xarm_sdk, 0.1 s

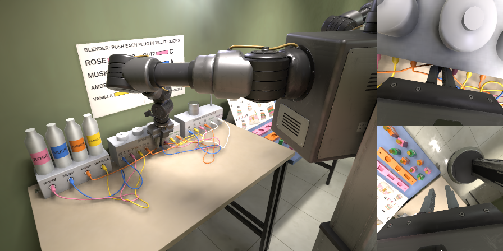R 372 -170 249, 0 0 -100, -100 -2 0, 26. L 501 495 48, 23 12 -97, 47 -88 0, 12. Camera -393 519 590, 88 -16 -45, -19 -98 -2
right.set_servo_cartesian([372.0, -170.4, 249.0, 180.0, 0.1, -88.6])
right.set_gripper_position(203)
left.set_servo_cartesian([501.3, 494.6, 47.8, -179.9, -15.0, 28.0])
left.set_gripper_position(90)

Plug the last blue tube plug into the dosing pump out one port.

right.set_servo_cartesian([373.9, -169.0, 248.6, 179.9, 0.0, -88.6])
left.set_servo_cartesian([501.2, 493.8, 46.5, -180.0, -15.9, 28.3])
left.set_gripper_position(198)
